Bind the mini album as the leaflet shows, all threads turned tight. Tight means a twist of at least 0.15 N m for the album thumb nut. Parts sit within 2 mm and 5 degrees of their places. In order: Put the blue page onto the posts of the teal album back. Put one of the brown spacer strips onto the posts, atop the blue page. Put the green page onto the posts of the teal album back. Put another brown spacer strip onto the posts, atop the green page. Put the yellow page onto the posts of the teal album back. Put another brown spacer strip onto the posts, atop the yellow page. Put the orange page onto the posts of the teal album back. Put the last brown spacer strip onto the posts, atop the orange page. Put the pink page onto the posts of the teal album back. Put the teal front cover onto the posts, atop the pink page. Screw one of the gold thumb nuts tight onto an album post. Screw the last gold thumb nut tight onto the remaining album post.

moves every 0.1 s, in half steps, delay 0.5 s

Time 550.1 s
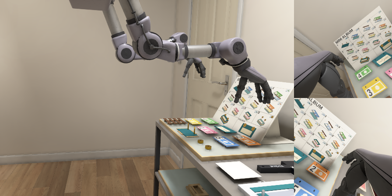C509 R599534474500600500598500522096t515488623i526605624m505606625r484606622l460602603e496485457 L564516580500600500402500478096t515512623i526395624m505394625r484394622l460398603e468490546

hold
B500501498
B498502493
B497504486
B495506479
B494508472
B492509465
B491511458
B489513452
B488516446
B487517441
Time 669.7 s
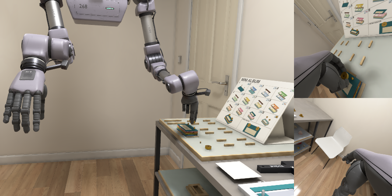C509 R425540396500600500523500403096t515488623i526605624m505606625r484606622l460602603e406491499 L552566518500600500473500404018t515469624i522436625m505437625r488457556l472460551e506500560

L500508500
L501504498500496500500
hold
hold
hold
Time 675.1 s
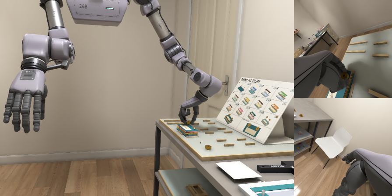C509 R425540396500600500523500403096t515488623i526605624m505606625r484606622l460602603e406491499 L551572532500600500587500450017t516469624i522436625m505438625r488457556l472460551e533487576

hold
L499500502500498500500t501491498i500503500
L499502502500488500500t500496499i500501500m500502499
L499502502500450500500t500501500i500500499m500499500
L499502502500408500500i500499500
L499500504500386500500i500499500m500499500
L500498503500378500500t501500500i500498500m500499500
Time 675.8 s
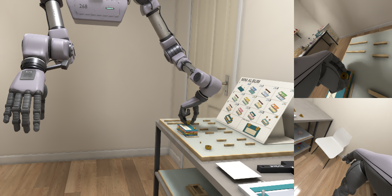C509 R425540396500600500523500403096t515488623i526605624m505606625r484606622l460602603e406491499 L551572532500600500587500450017t514469624i522436625m505438624r488457556l472460551e533487576

L499498502498376499500t500502500i500497500m500498500
L500498500497380500500t500504500i500497500m500496500
L499498502497388500500t500503500m500497500
L500500500498400499500t501502500i500499500m500497500r500501503l500501503
L497500500498412499500t501501500i500499500r500501505l500501504
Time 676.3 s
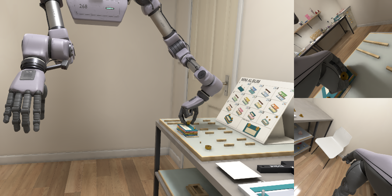C509 R425540396500600500523500403096t515488623i526605624m505606625r484606622l460602603e406491499 L551572533500600501599500514021t514471624i522435625m505436625r488457556l472460551e542474589

L497500500497426500500i500499500r500501505l500501504
L498498499497434500500t501501500i500499500r500501505l500501505
L500498497498440499500m500499501r500501505
L497498497500440497500t500501501r500501504l500501503
L497500497500440497500l500501502
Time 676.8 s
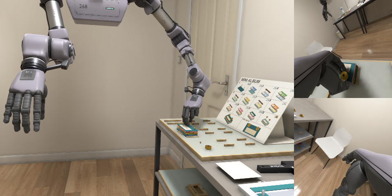C509 R425540396500600500523500403096t515488623i526605624m505606625r484606622l460602603e406491499 L551572533500600502549499587028t514475624i522432625m505432625r488458557l472460551e543464602

L497500497497442497500
L500500497497440497500
L497500497498436499500
L498502496501422498500
L500502497500408497500
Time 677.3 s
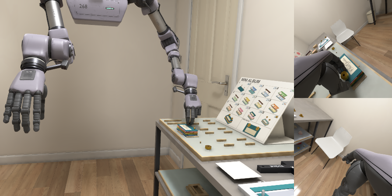C509 R425540396500600500523500403096t515488623i526605624m505606625r484606622l460602603e406491499 L550572533499600501487499599031t515476624i522431625m505430625r489460565l473462558e524471613

L501500496498394499500
L503498497498384499500
L501498496501380498500
L500500497501380498500
L498502499502378501500
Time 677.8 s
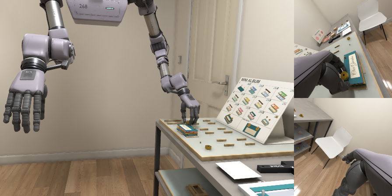C509 R425540396500600500523500403096t515488623i526605624m505606625r484606622l460602603e406491499 L550572533499600501432499573031t515476625i522431625m505430626r489460566l473463559e508479612

L500500500502378501500
L501500498502378501500
L500500497502380501500
L501500498503380503500
L503500500503382503500
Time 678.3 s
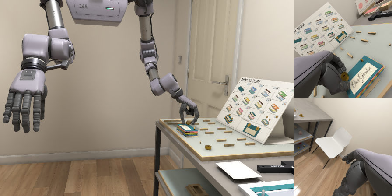C509 R425540396500600500523500403096t515488623i526605624m505606625r484606622l460602603e406491499 L550572532500600499403500478031t515476625i522431625m505430626r489460566l473463559e496493594

L503498500503418503500
L500498500
L497500500500492503500
hold
hold
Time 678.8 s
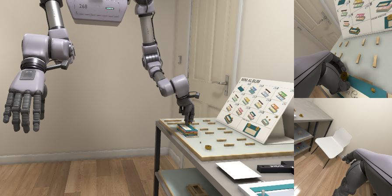C509 R425540396500600500523500403096t515488623i526605624m505606625r484606622l460602603e406491499 L551572532501600499464499407031t515476625i522431625m505430626r489460566l473463559e504498577

L500500500
hold
Lt500496500i500502501m500503500
L501500498t500493500i500505501m500507500
Li499508500m500510500
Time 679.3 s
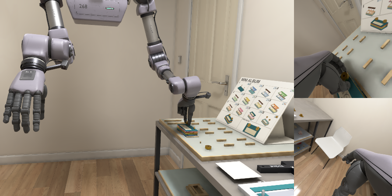C509 R425540396500600500523500403096t515488623i526605624m505606625r484606622l460602603e406491499 L551572532500600500501500400031t515476625i522431625m505430626r489460566l473463559e511497572

Lt500494500m500506500
Li499506499m500501499
Lt501493498i500503499m500503498
L498502499500518500500t501488496i500505498m500506497r500500497l500500498
L498502499500564500500t501488496
L497502500500602500500t501488496i499506498m500507497r500500497l500500497
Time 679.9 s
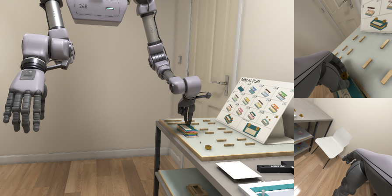C509 R425540396500600500523500403096t515488623i526605624m505606625r484606622l460602603e406491499 L551572532500600500500500400020t515471625i522436626m505436626r489460566l473463559e511497572

L497502500500622500500t501488496i499508498m500508497r500500497
L497502500500622500500t500486496l500500498
L497502500500622500500t500485495i499508498m500508497r500500497l500500498
L497500500498622499500r500499497l500500498
L497500503498622499500l500500498
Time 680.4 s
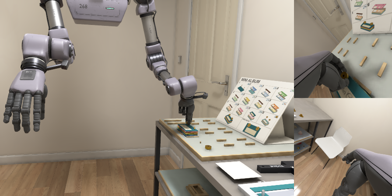C509 R425540396500600500523500403096t515488623i526605624m505606625r484606622l460602603e406491499 L551572532500600500472500404017t515469624i522437625m505437625r489460563l473463558e508498573

L497502503497622500500r500499497l500499498
L499502502499622502500
L499500502499620502500
L497500503497612500500r500499499l500499499
L499500504499602502500
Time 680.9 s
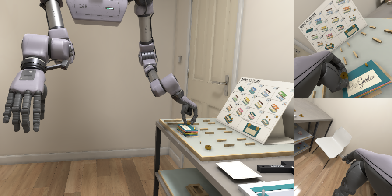C509 R425540396500600500523500403096t515488623i526605624m505606625r484606622l460602603e406491499 L551572532500600501400500491017t515468624i522437625m505437625r488459558l473463554e497491598

L500502503499586502500
L502500501499568502500r500499500l500499499
L502500501499560502500
L502502501500558500500t501486496i500506498m500507498l500499499
L502500501500560500500t501489497i500505498m500506498
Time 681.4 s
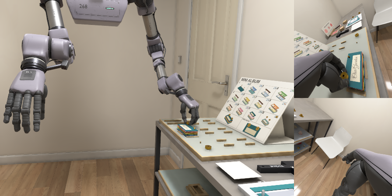C509 R425540396500600500523500403096t515488623i526605624m505606625r484606622l460602603e406491499 L550572532500600501440499580017t515469624i522437625m505437625r488458556l473461552e512477613

L502500501502558501500t501487496i500506498
L502502501502560501500t501485496i499507498m500507497
L500502500502560501500i499508498
L502500501502568501500
L500500500502582501500
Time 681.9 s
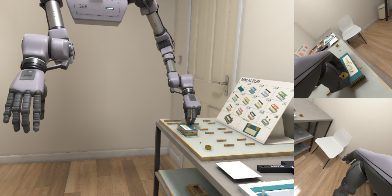C509 R425540396500600500523500403096t515488623i526605624m505606625r484606622l460602603e406491499 L551572532500600500487500599017t515469624i522437625m505437625r488457556l472460551e523471613

L501500498502594501500
L501500498500608503500
L501502498500618503500
L501502498502624501500
L501502498503622500500
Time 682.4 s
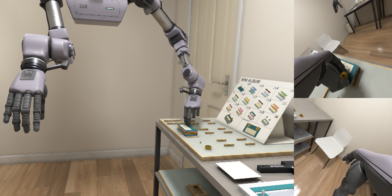C509 R425540396500600500523500403096t515488623i526605624m505606625r484606622l460602603e406491499 L551572533501600500542500591017t515469624i522437625m505437625r488457556l472460551e541464605

L501502498503622500500
L501500498503614500500t500485495
L500500497503574500500
hold
hold
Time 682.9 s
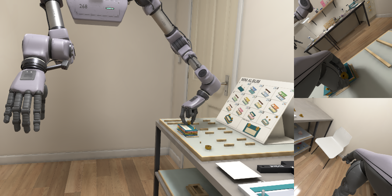C509 R425540396500600500523500403096t515488623i526605624m505606625r484606622l460602603e406491499 L551572532500600499599500512017t515469624i522438625m505437625r488457556l472460551e542474589

Lt499487496i500507498m500506498
Lt499490497i500505498
Lm500506498
Lt500495499i500503499m500503499
L502500501501498498500t501500500i500500501m500501500
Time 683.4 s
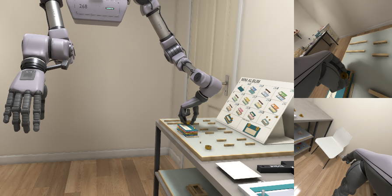C509 R425540396500600500523500403096t515488623i526605624m505606625r484606622l460602603e406491499 L551572532499600499586500450017t515468624i522437625m505437625r488457556l472460551e533487576

L502500501501470498500m500499500
L502500501500426500500t500501500i500499500
L500500503500392500500m500499500
L499498502500380500500t500501500i500499500m500499500
L500498500497380500500t500505500i500495500m500495500
L499498502497376500500t501506500r500502504l500501504
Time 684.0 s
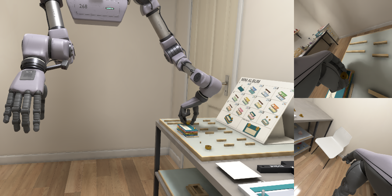C509 R425540396500600500523500403096t515488623i526605624m505606625r484606622l460602603e406491499 L551572532500600500587500451018t514469624i522436625m505436625r488457556l472460551e533487576

L500498503499382502500r500501505
L499498502499396502500t500502500r500501505l500501504
L499500502498404499500r500501505l500501504
L497500500498418499500r500501505l500501504
L496500499498430499500r500501504
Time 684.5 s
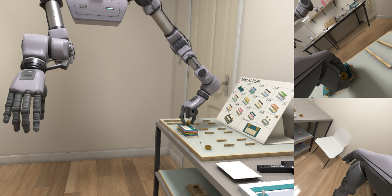C509 R425540396500600500523500403096t515488623i526605624m505606625r484606622l460602603e406491499 L551572532500600501594499534023t515472624i522434626m505433626r488457556l472460551e543473590

L497500497498438499500r500501502l500501502
L498500499498440499500
L498500499498442499500
L498500499498442499500
L496500499500440497500
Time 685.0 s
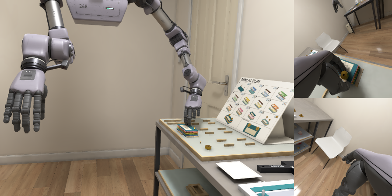C509 R425540396500600500523500403096t515488623i526605624m505606625r484606622l460602603e406491499 L551572533500600501530499595032t515477624i523430626m505430626r489459564l473462557e540464606

L497500497500440497500
L497502497500430497500
L500502497498412499500
L500502497498398499500
L501498496498388499500
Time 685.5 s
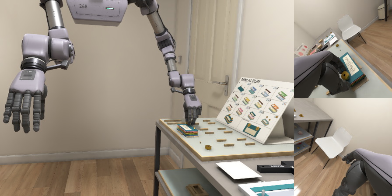C509 R425540396500600500523500403096t515488623i526605624m505606625r484606622l460602603e406491499 L551572533499600501477499597032t515477624i523430626m505430626r489460566l473463559e522471613

L500498497501382498500
L501500498501378498500
L500500497500378500500
L501500498502380501500
L500500500502380501500
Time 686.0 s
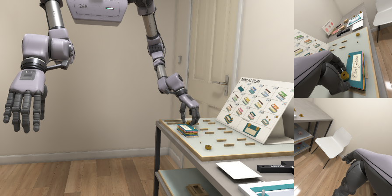C509 R425540396500600500523500403096t515488623i526605624m505606625r484606622l460602603e406491499 L551572532499600500419499559032t515477624i523430626m505430626r489460566l473463559e507480611

L500500497503380500500
L500500500503378503500
L501500498503376503500
L503498500503398503500
L501498498503444503500
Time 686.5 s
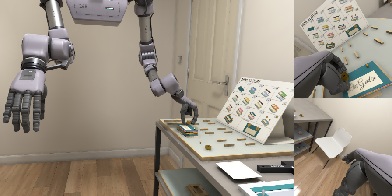C509 R425540396500600500523500403096t515488623i526605624m505606625r484606622l460602603e406491499 L551572532500600499415499448032t515477624i523430626m505430626r489460566l473463559e498496587

L500500500500480503500
L499502502
hold
Lt500497500i500505500m500504500
L498500499t500493500i499507500m500507500
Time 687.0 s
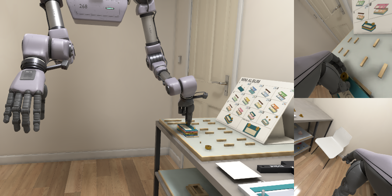C509 R425540396500600500523500403096t515488623i526605624m505606625r484606622l460602603e406491499 L551572532501600500497500400032t515476624i523430626m505430626r489460566l473463559e511498572

Lt500490500i499507500m500510500
Lt500495500i499507499m500506499
L498500499t500499499i500503499m500501499
Lt501493498i500505498m500503498r500500499l500500499
L500502497500518500500t502487496i499507498m500506498r500500497l500500497
